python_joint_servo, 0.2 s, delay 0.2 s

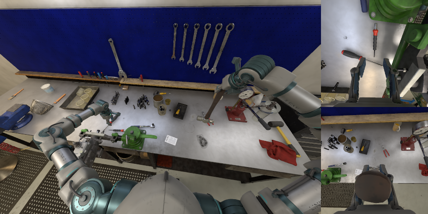R joints 141 46 -109 100 -78 83 49, 516 -275 571, 53 3 -85, 3 -100 -1, 29. L joints 94 67 -112 83 -90 73 -69, 482 474 170, 0 10 -100, -100 -7 0, 47. Torso joints 563. Base. Head 8 50. Camera 63 -41 947, 63 12 -77, 15 -99 -3
right.servo_j([2.464, 0.803, -1.895, 1.738, -1.354, 1.453, 0.851])
right.gripper.move(0.029)
left.servo_j([1.636, 1.171, -1.963, 1.451, -1.574, 1.266, -1.212])
left.gripper.move(0.047)
torso.move(0.563)
base.move(0.000, 0.000, 0.000)
head.move(0.148, 0.879)

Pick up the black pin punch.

right.servo_j([2.463, 0.807, -1.896, 1.749, -1.356, 1.449, 0.858])
right.gripper.move(0.000)
left.servo_j([1.474, 1.084, -2.014, 1.347, -1.568, 1.059, -1.215])
left.gripper.move(0.044)
torso.move(0.568)
